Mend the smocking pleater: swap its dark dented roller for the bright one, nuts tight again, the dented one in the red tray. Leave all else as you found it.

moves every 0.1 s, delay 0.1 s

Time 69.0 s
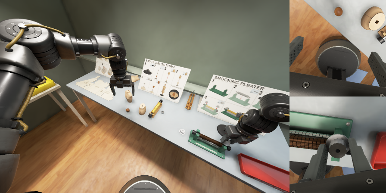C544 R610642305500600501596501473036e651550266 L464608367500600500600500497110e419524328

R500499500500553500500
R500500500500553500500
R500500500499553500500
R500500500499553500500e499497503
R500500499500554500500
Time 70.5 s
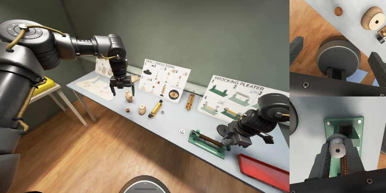C544 R610642305500600500465500406024e651551267 L464608367500600500600500497110e419524328

R500499500500466500500
R500498500500451500500e500498499
R500498500500446500500
R500497500500445500500
R500497500500444500500e500497500
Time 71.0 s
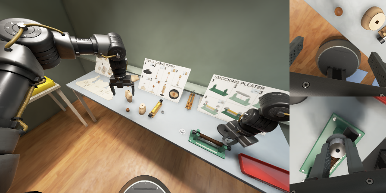C544 R610641305500600500535500406024e650549266 L464607367500600500600500497110e419524328

R500497500500445500500
R500496500500445500500
R500496500501445500500
R500496500501445500500e500498498
R500496500500445500500e500495500
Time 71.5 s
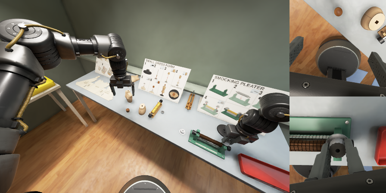C544 R610641305500600500598500480024e651550266 L464608367500600500600500497110e419524328

R500496500500444500500e500498500
R500496500501444500500e500499498
R500496500500445500500e500498500
R500496500500445500500e500498500
R500496500500445500500e500497500
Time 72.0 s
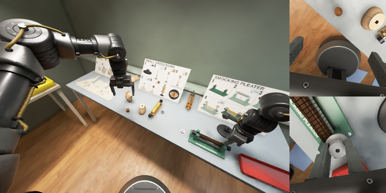C544 R610642305500600500568500573024e650549266 L464608367500600500600500497110e419524328

R500496500500445500500
R500496500500445500500
R500496500500457500500
R499497500500478500500
hold
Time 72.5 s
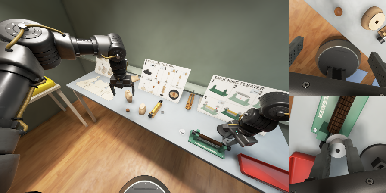C543 R610640305500600500486500599024e651549266 L464608367500600500600500497110e419524328

hold
hold
R500495499
R500490500500502500500
R500486503500511500500
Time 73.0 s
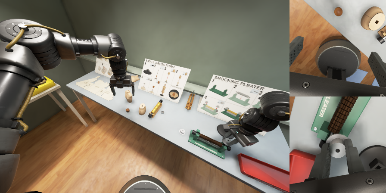C544 R610639305500600500485500599024e650549266 L464608367500600500600500497110e419524328

R499485507500522500500
R498489520500534500500e495489513
R498495531499543500500e489490525
R498499539500550500500e486490529
R497501542500554500500
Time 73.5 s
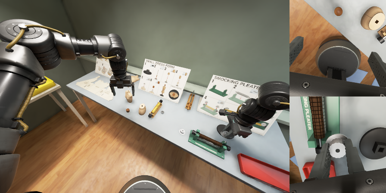C543 R610634315499600499540501591024e648545271 L464608367500600500600500497110e419524328

R497504541501555500500
R497510537501554499500
R498519529500551499500
R499528522500551500500
R500535512501551500500e494519512
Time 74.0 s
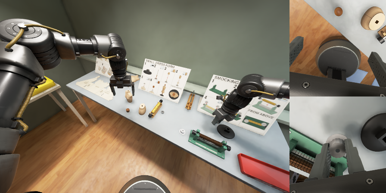C544 R609640334500600499599501517024e640546287 L464608367500600500600500497110e419524328

R500537504501550499500e496522508
R500535500501546499500e497521506
R500529499501537500500e498518502
R500522499500522500500
R500517499500509500518
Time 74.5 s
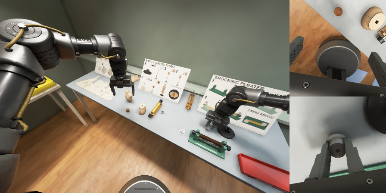C544 R609658336500600500581500441024e637556292 L464608367500600500600500497110e419524328

R500508500
hold
hold
R500500500500500500500
R500500500
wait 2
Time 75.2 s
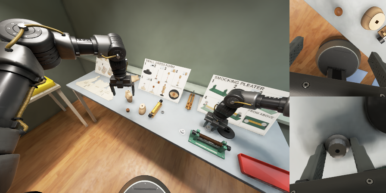C544 R609661336500600500578500438042e637559293 L464608367500600500600500497110e419524328

R500488500500502500503
R500476500500506500500
R499465500500517500500
R499460499500528500500
R498459496500533500500
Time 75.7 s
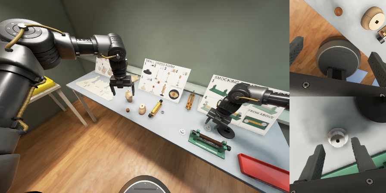C544 R609650336500600501566500425045e638555291 L464608367500600500600500497110e419524328

R496463492499532500500e502478494
R491472484499530500500e504478492
R486480477499529500500e503480492
R480490467500533500500e504487491
R477497460500538500500e505496491
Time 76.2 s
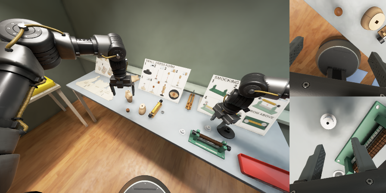C544 R604634328500600501515501401045e641545286 L464608367500600500600500497110e419524328

R478502461499536500500e505502494
R481508468499531501500e501505499
R486516478499527501500
R491523486499524500500
R496526492499515500500
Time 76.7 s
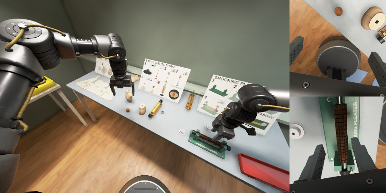C543 R594639312500600500457500410045e642546284 L464608367500600500600500497110e419524328

R498526497500506500500
R500522499
R500517500500500501460
R500509500500500501460
R500503500500500500460
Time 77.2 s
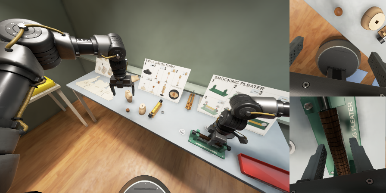C544 R594650311500600500449500414033e641553286 L464608367500600500600500497110e419524328

hold
hold
hold
R500489499
R500478499
R500469499
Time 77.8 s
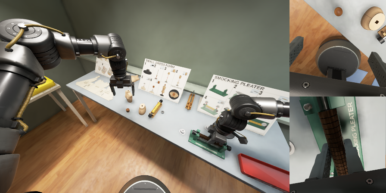C544 R594649310500600499449500414023e641553286 L464608367500600500600500497110e419524328

R501465497
R505472491
R512484483
R521496471500499500500
R529503461
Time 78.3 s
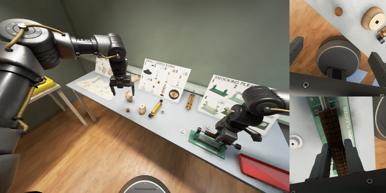C544 R596636307500600500449500414023e645547279 L464608367500600500600500497110e419524328

R536506457500498500500
R540507459
R544508466500499500500
R546508472500499500500
R549508475500498499500e503514439
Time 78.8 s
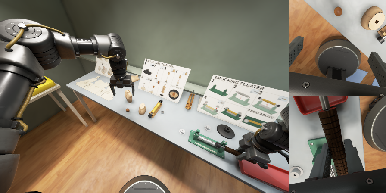C543 R615639287500600500451500413023e655556245 L464607367500600500600500497110e419524328

R551507478500498499500e499504448
R549506481e498494461
R545505485500499499500e497490471
R539504488e498488480
R535503490e497486486
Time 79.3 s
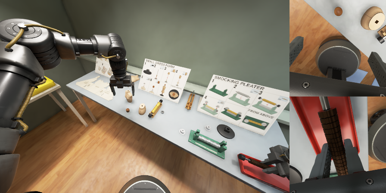C543 R641644275500600500454500411023e654558220 L464607367500600500600500497110e419524328

R528503492e498488492
R521502494500499500500
R512500497
hold
hold
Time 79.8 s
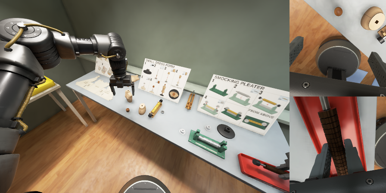C544 R654646270500600500455500411023e653553215 L464607367500600500600500497110e419524328

hold
R499498500
hold
R499498500
R498497500
hold
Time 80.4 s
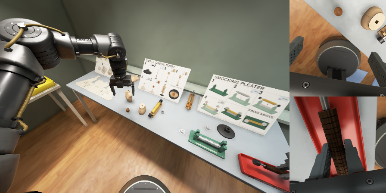C544 R654646271500600500455500411023e653553215 L464607367500600500600500497110e419524328

hold
hold
R500510500
R500522500
R500526500500499499500
R500524500
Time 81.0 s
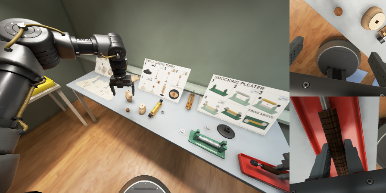C543 R654650271500600500455500411023e654553217 L464607367500600500600500497110e419524328

R500519500501499500500
R500514500501500500519
R500507500
hold
hold
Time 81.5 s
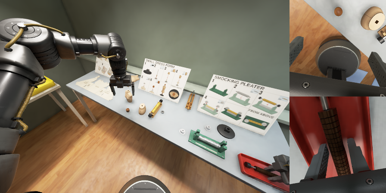C544 R654660271501600500456501410042e655555221 L464607367500600500600500497110e419524328

hold
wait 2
R499486500500500500510
R498474501
R493469503500498500500
R484470506500496500500
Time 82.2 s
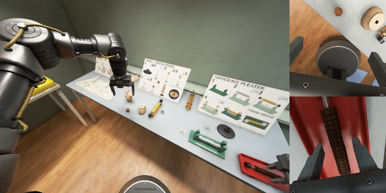C544 R654655271501600501456501410052e654553219 L464607367500600500600500497110e419524328

R471477513499493500500
R459484519499490500500
R452488522500487500500
R449489524500486500500
R448489525499486501500
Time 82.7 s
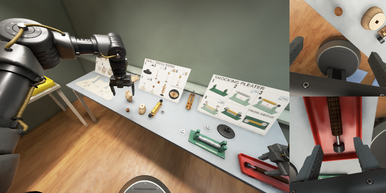C544 R638643279501600501470501405052e655554225 L464607367500600500600500497110e419524328

R450489526499487501500
R455490524500488501500e496504552 Le500499500
R464491521500490500500e495496546
R467491521500491500500e492490547 Le500499500
R462492524500489500500e487487554
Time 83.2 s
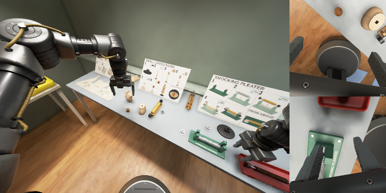C544 R614639292500600501492501400052e655557250 L464608367500600500600500497110e419524328

R456491530500487500500e480480563
R454492536499487501500e472473566
R456494539499487500500e464469565
R459496541500486500500e462476557
R460497542501486501500e462486549
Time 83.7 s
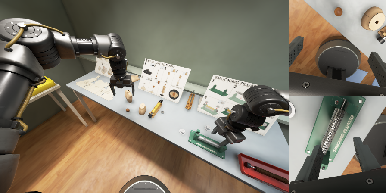C544 R592634308501600500514500401052e642546283 L464608367500600500600500497110e419524327

R462499542500487501500e464494542
R462500544500486500500e462497540
R462500546501486500500e459497537
R462500545501487500500
R462500544500487501500
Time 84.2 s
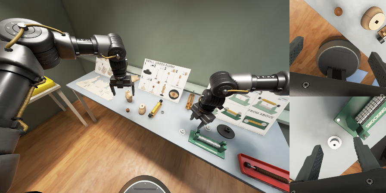C544 R572634332501600500539500408052e621541307 L464608367500600500600500497110e419524328

R462499545500486501500
R463499545501486500500
R463500545501486500500
R463500545501486500500e448500520
R463500545501487500500e445500517
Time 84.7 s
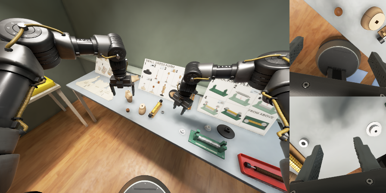C544 R552634356500600500561500421052e597541322 L464608367500600500600500497110e419524328

R465500541501488500500e446501513
R469500538501489500500e446505510
R473500534501490500500e449510507
R477500529501491500500
R481500523501493500500
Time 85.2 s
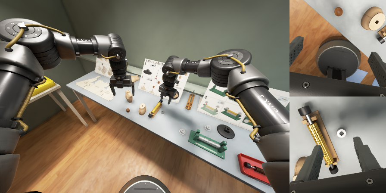C544 R534634378500600500577500436052e567544329 L464608367500600500600500497110e419524328

R486500519501495500500
R492500511500497500500
hold
hold
R501500500501500500500
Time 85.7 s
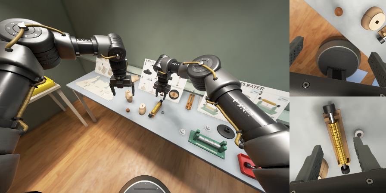C544 R528634386500600500582500443052e551548330 L464608367500600500600500497110e419524328

hold
hold
hold
hold
hold
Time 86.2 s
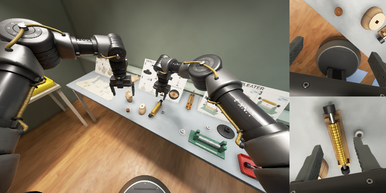C544 R528634386500600501582501443052e552548330 L464608367500600500600500497110e419524328

R501500499
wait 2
R500500500
hold
R498503498500500500494
R494510494
R489518490
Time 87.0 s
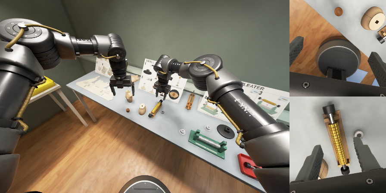C544 R528635386500600501582501443052e552548330 L464608367500600500600500497110e419524328

R487524487499500500500
R487527487
R489528490500499500500
R492527493
R496525495
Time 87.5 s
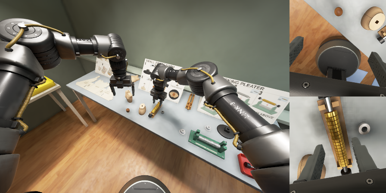C544 R522647380500600500582500443046e552555330 L464608367500600500600500497110e419524328

R498521498
R499517499
R500511500
R500505500
hold
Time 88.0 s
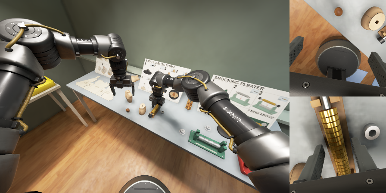C544 R520657379500600500583500444046e549563329 L464608367500600500600500497110e419524328

hold
R500499500500500500460
R500500500500500500460
R500500500500500500460
R500500500500500500466
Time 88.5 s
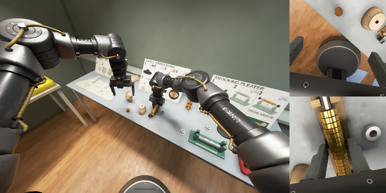C544 R520658379500600500583500444026e549563329 L464608367500600500600500497110e419524328

hold
hold
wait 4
R500489500
R500477500500499500500
R500465500500495500500
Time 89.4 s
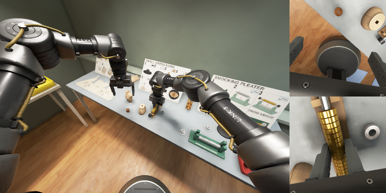C544 R520654378500600500583500444023e550560329 L464608367500600500600500497110e419524327

R501458498500491500500
R505458495500487500500
R511464490500485500500
R520475482500484500500
R528484475499482500500
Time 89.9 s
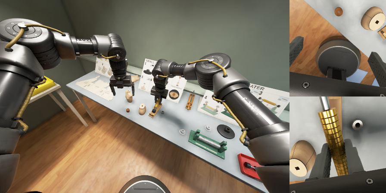C544 R524637376500600501593500462023e558547330 L464608367500600500600500497110e419524328

R535492468499479500500e549481494
R540496464499477500500e553482490
R543499461500476500500e554484487
R542499461499476500500e550487485
R542499461499476500500e549488482
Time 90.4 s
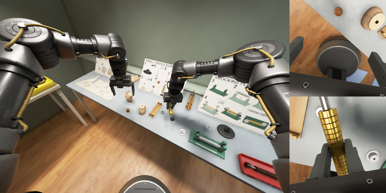C544 R543634358501600501600499502023e584536325 L464608367500600500600500497110e419524328

R542498462499476500500e546490480
R543498461499476500500e546492477
R542498461499476500500e547499475
R542499461500476500500e548506472
R542499462500476500500e547507469
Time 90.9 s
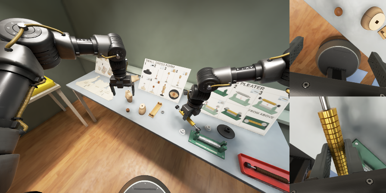C544 R565634337500600500589500546023e609533314 L464608367500600500600500497110e419524328

R540499463499477500500e544511467
R538499465499478500500e543512464
R535499468500480500500e536508464
R532499471500482500500e529504466
R526501476500485499500
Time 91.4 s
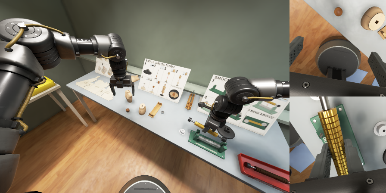C544 R587634317500600500561500579023e635538292 L464608367500600500600500497110e419524328

R520503481500488499500
R513508487499493500500
R507510493
R503507498
R500501500
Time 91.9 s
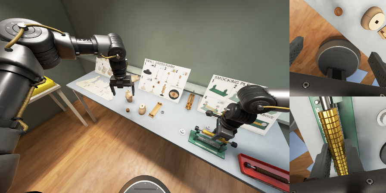C544 R594638311500600500551500586023e641542285 L464608367500600500600500497110e419524328

hold
hold
hold
hold
R500507500
R499516500
